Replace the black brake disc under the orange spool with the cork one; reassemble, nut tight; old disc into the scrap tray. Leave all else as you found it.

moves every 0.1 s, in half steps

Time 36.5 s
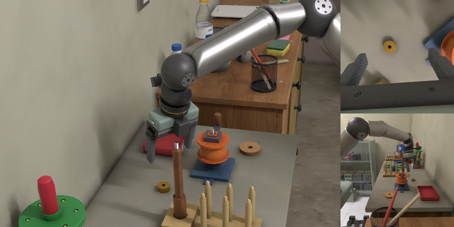C528 R494661508484597519582502557099e580592538

R564426540526496516500
R575448548526496516500
R581472552526496516500
R582504549526496516500e600442476
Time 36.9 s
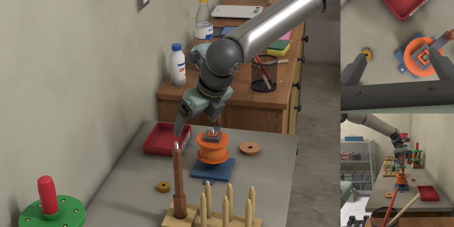C528 R510652519471588537580501560099e603574534

R573532545523496515500e577458471
R545554529516496510500
R521562512512498505500
R505554502
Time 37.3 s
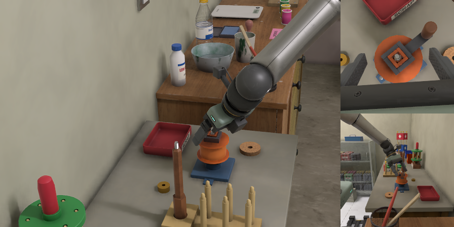C528 R519664524464581546579500562099e612569529

R500536500
R498518501
hold
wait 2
R500500500500500500495
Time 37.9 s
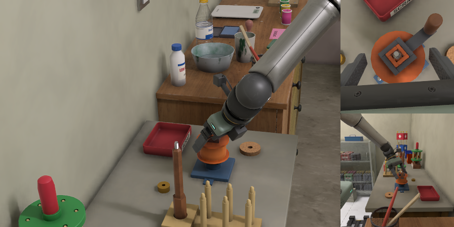C528 R519667524464581546579500562099e609571530

hold
hold
hold
R500500500500500500495
hold
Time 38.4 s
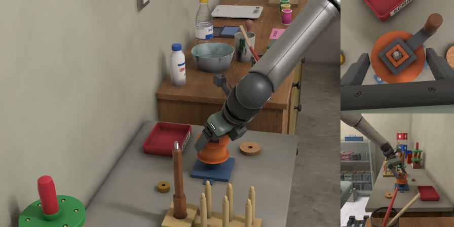C528 R519667524464581546579500562089e609571530

R500500500500500500495
hold
R500500500500500500495
hold
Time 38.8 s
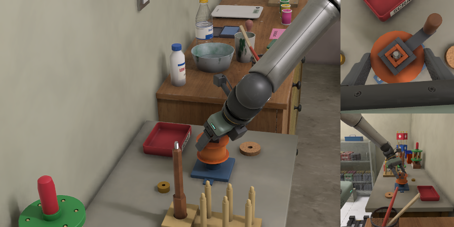C528 R519667524464581546579500562081e609571530

R500500500500500500495
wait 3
R500484500
R500466500
R500450500e528486489
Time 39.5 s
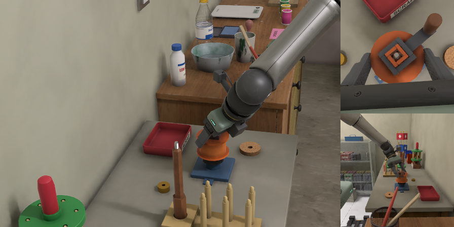C528 R519663524464581546579500562081e611569529

R500442500e531484487
R500438500e533484482
R500436500e531484481
R497442499
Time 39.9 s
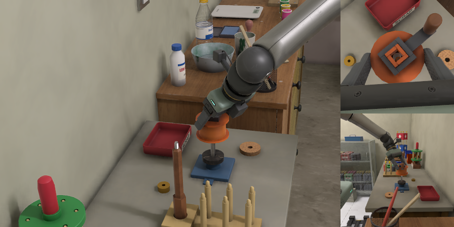C528 R519650524464581546579500562081e618566526

R490454498500498500500
R464468500500492500500
R437478499500488500500
R416494496500484500500
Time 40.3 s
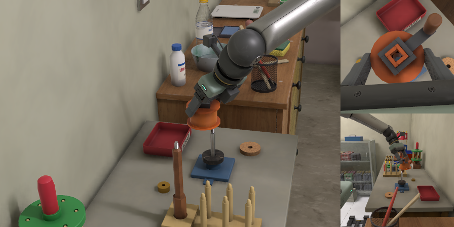C528 R511642524462581544576500566081e615568528

R404506495500482500500e419548544
R398520496498482501500e414556542
R401532497498480501500
R409544495501480502500
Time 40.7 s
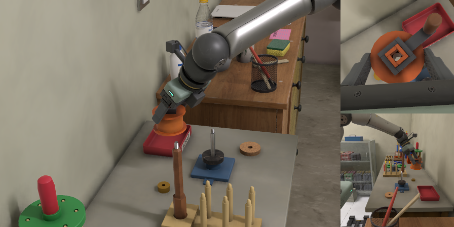C528 R490646523457582538566500575081e597579536

R416558496501480502500
R429572497501480502500
R445580498501482502500e451556519
R463580498501484502500e466548521
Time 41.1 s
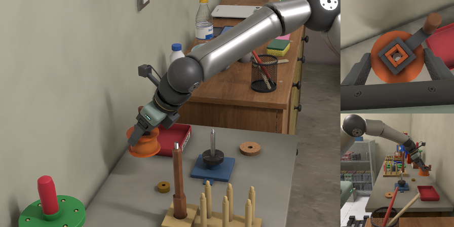C528 R474662522452582532554499584081e583591540

R479574499499486503500e478534519
R493552499499490503500
R500534500501494502500
R502516499
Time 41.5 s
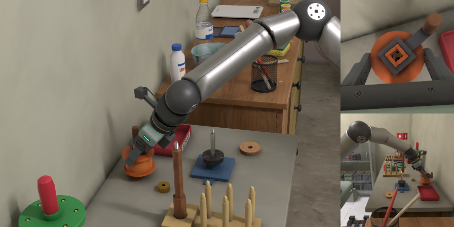C528 R471674522448581528547500588081e579597542

hold
hold
R500508500
R500518500
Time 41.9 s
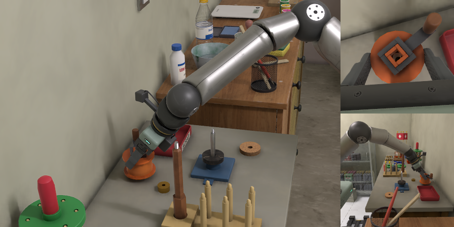C528 R471676522448581528547500588081e579597543

R500520500
R500512500
R500506500
hold
hold
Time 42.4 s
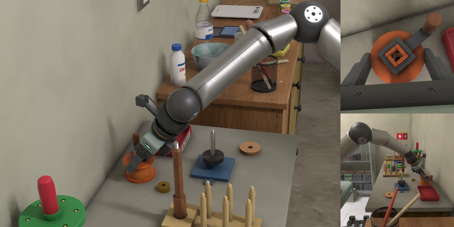C528 R471679522448581528547500588081e578598543

R500502500500500500517
hold
hold
hold
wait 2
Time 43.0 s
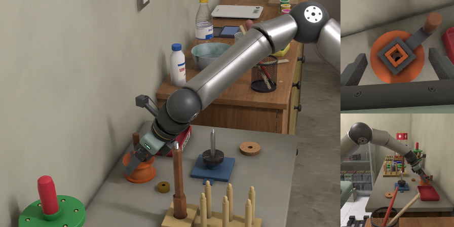C528 R471679522448581528547500588098e578598543

R500484500
R500466500
R504450500e516484501
R516446501500502500485
